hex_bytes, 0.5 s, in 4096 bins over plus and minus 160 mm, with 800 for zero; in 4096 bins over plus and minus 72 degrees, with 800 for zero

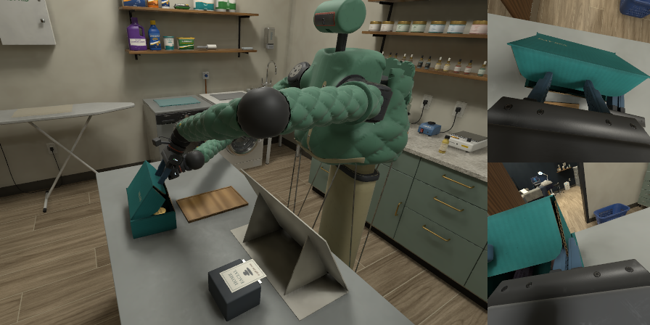R -393 589 1047, -90 23 -36, -36 4 93, 2. L -314 533 944, -49 85 -22, -41 0 91, 60. Base. Camera 715, 1 44 90, 100 -3 0

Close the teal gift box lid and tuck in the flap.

77E80D7F4803894808FFF7317FA771804845803742800800800
